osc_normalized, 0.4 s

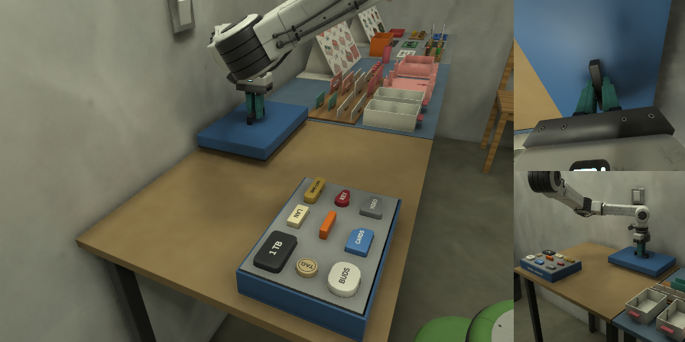R 792 -179 80, 1 0 -100, 100 0 1, 16. Base. Camera 313 694 488, 41 -75 -52, -89 -46 -5

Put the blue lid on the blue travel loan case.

[-0.372, 0.290, 0.288, 0.000, 0.000, 0.000, 0.82, 0.000, 0.000, 0.000]
